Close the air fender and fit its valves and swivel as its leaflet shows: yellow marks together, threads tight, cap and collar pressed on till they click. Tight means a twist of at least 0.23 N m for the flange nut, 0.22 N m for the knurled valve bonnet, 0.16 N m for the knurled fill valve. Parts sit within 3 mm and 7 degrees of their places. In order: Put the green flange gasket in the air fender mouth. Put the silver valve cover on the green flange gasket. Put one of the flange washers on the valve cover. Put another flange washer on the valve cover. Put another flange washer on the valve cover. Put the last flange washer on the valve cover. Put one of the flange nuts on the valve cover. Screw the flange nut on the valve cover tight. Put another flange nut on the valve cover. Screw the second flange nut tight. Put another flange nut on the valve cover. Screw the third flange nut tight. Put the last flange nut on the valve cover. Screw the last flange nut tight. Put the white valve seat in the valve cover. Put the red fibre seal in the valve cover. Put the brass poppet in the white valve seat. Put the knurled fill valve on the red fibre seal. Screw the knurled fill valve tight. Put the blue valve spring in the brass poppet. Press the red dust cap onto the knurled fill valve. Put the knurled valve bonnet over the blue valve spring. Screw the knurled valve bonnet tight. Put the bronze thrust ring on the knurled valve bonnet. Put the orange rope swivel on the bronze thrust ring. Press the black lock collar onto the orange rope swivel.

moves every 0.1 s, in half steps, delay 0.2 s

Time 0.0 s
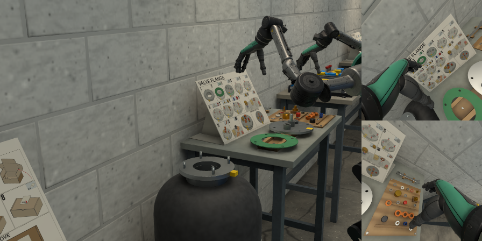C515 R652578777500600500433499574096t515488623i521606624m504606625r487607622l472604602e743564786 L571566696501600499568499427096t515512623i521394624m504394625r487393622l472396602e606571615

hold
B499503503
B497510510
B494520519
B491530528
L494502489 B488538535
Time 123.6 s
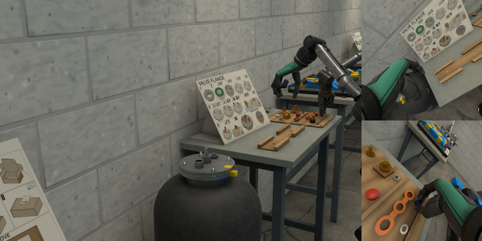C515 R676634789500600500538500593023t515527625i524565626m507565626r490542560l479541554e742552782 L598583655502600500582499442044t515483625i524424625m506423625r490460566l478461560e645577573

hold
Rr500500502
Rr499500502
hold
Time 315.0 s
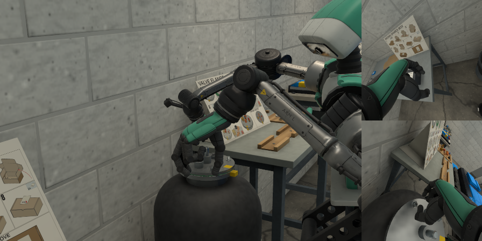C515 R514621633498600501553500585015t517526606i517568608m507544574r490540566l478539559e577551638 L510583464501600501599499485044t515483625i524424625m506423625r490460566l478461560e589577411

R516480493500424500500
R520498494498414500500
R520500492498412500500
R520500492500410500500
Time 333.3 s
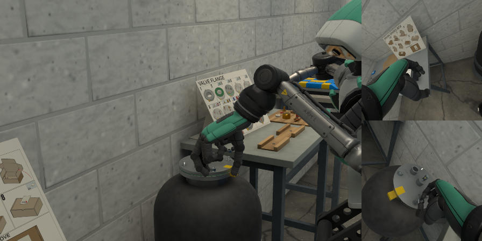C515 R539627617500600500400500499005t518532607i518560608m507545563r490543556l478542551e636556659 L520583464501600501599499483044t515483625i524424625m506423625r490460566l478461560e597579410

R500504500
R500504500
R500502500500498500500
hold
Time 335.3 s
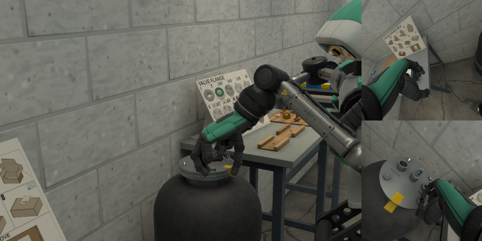C515 R539632617500600500416500554005t519533606i518561608m507545563r490543556l478542551e626561658 L520583464501600501599499483044t515483625i524424625m506423625r490460566l478461560e597579410

R502500498502614500500
R502500500502614498500
R502502498503614496500e419492445
R502502500500614498500e426462440
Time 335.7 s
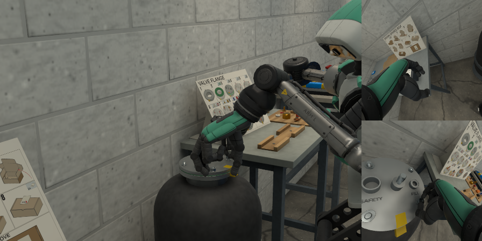C515 R539632617499600500480500598005t519533606i518560608m507545563r490543556l478542551e606560650 L520583464501600501599499483044t515483625i524424625m506423625r490460566l478461560e597578410

R500502500500614498500e438450441
R500500500500614500500e454480454
R500500502502614500500e470494467
R500500502500612500500
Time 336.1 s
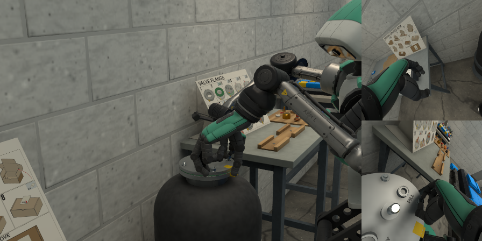C515 R539632617500600500558500582005t519532606i518560608m507545563r490543556l478542551e591555639 L520583464501600501599499483044t515483625i524424625m506423625r490460566l478461560e597579410

R502500502500612500500e495516497
R502500502500614500500
R502502502500614500500
R502502502498612500500
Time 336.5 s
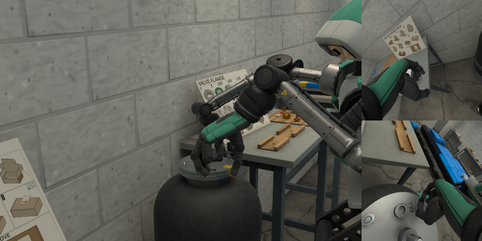C515 R539632616500600501599500515005t518532606i518560608m507545563r490543556l478542551e587557635 L520583464501600501599499483044t515483625i524424625m506423625r490460566l478461560e597579410

R501502504498612500500
R504502503500614500500
R504502503500614502500
R504502503500614502500
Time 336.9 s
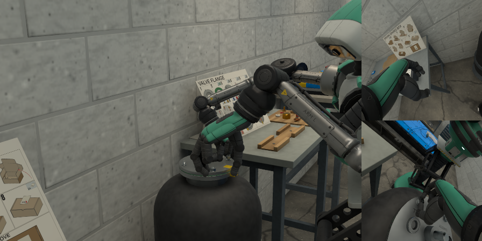C515 R539632616501600500580499439005t518532606i518560608m507545563r490543556l478542551e592560640 L520583464501600501599499483044t515483625i524424625m506423625r490460566l478461560e597578410

R504502503500614502500
R505502503500614502500
R505502503500612502500e598484540
R505502503500608502500
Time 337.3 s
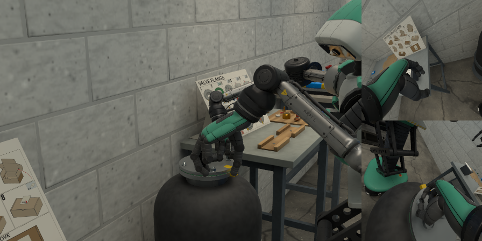C515 R539632617500600500511500401005t518532606i518560608m507545563r490543556l478542551e608561651 L520583464501600501599499483044t515483625i524424625m506423625r490460566l478461560e597578410

R504500501498572502500
R504500501498530502500
Rt501504498
hold
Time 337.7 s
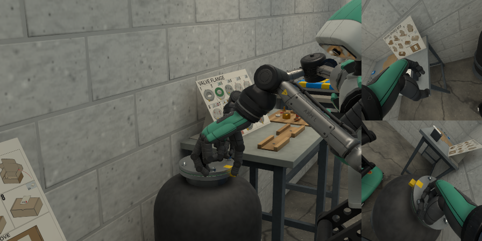C515 R539632617500600499451500413005t517533606i518561609m507545563r490543556l478542551e624558657 L520583464501600501599499483044t515483625i524424625m506423625r490460566l478461560e597578410

Rt500503499i501493497
R504502501502494500500t500501500i500497499
R502500500500488500500t500499500i500501500
R502500500500470500500
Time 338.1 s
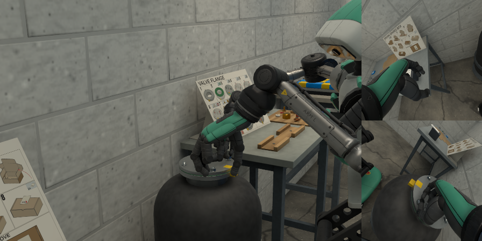C515 R539632617500600499451499413005t517533606i518561609m507545563r490543556l478542551e625558657 L520583464501600501599499483044t515483625i524424625m506423625r490460566l478461560e597578410

R502498500500450502500t500497500i499503500
R500496500500422502500t500497500i500503500
R500496500500402500500t500495500i499506499m500500501r500500501l500500501
R498494498500390500500t500497500i500504499m500499505r500500503l501498503
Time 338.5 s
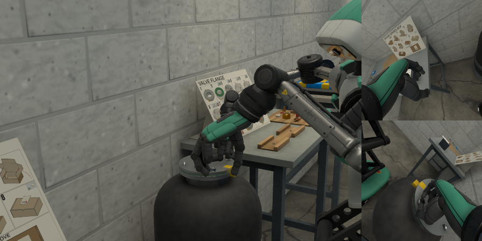C515 R539632617500600500475500403008t517531606i518563609m507545563r490543556l478542551e621559656 L520583464501600501599499483044t515483625i524424625m506423625r490460566l478461560e597578410

R498494498500386500500i500502499m500499506r500499504l501497504
R500494498500384500500m500500506r500498507l500499503e413498446
R500498500502384500500m500500506r500500504l500499502
R500498500502386500500m500500505r500500504l500500502
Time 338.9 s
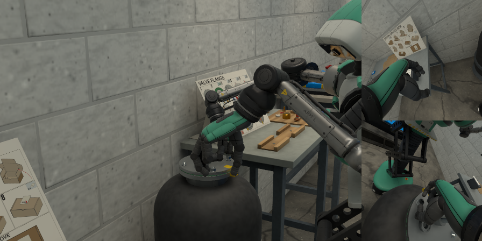C515 R539631617500600499551499414013t517527606i517567608m507544568r490542559l479540554e604561649 L520583464501600501599499483044t515483625i524424625m506423625r490460566l478461560e597578410

R500498500502386498500r500500502
R502498500502386498500m499500502r500500502l500500502e465482462
R502498500502386500500r500500502
R500498502502386500500m500500501r500499501l501500502
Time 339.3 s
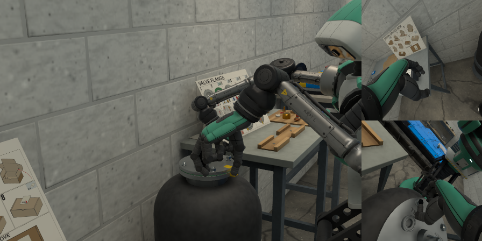C515 R539630617500600499598500478013t517527606i517567608m507544573r490541564l478540556e591560639 L520583464501600501599499483044t515483625i524424625m506423625r490460566l478461560e597579410

R500500502502384500500r500499501
R500498502502384500500e508464502
R500498502502386500500l500500501
R500498502500386502500
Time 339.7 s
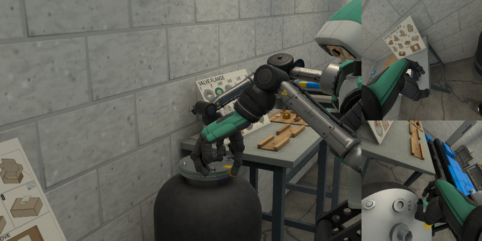C515 R540630617501600500583500556013t517527606i517567608m506544574r490540566l479539559e588556636 L520583464501600501599499483044t515483625i524424625m506423625r490460566l478461560e597579410

R500500500500386502500
R500498500500386500500
R502498500500388500500
R502500500500388500500e575496552
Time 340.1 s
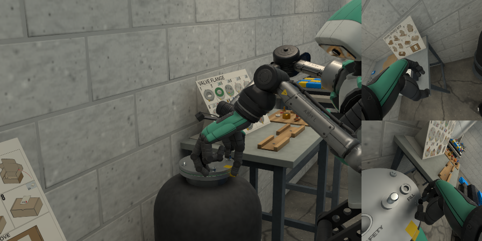C515 R539630617500600500516500599013t517527606i517567608m506544574r490540566l479539559e594549640 L520583464501600501599499483044t515483625i524424625m506423625r490460566l478461560e597579410

R500500500500386502500e592518561
R500502500498386502500e609534558
R502504500498388502500e618546554
R502506500498388502500e612552541
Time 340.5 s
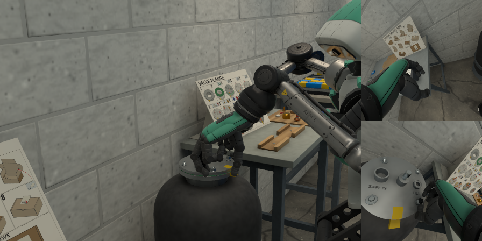C515 R539630617500600501439500579013t517527606i517567608m506544574r490540566l478539559e609548650 L520583464501600501599499483044t515483625i524424625m506423625r490460566l478461560e597579410

R500506500500392502500
R498504502499428504500
R495498503497470504500
hold
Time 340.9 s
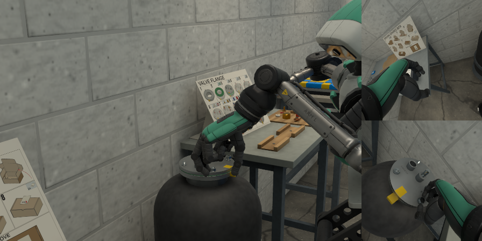C515 R540632617500600502401500514013t517527606i517567608m506544574r490540566l479539559e630557658 L520583464501600501599499483044t515483625i524424625m506423625r490460566l478461560e597579410

hold
Rt500501501i500498500
R502500500500500500500t500505500i500495500
hold
Rt500504500i501495500
